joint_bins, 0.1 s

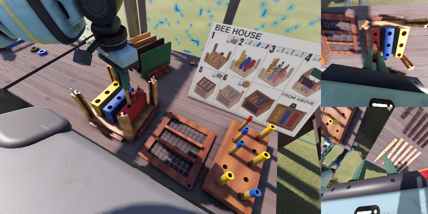R joints 152 65 -97 105 -70 108 -2, 440 -368 302, 0 0 -100, 70 -72 0, 48. L joints 126 62 -82 123 101 -100 48, 413 280 195, 0 0 -100, 25 97 0, 11. Torso joints 383. Base. Head 29 52. Camera 189 37 480, 55 30 -78, 48 -88 0

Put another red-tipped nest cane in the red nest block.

128 128 128 128 128 128 128 112 126 129 127 129 126 130 127 16 128 128 128 128 128 128
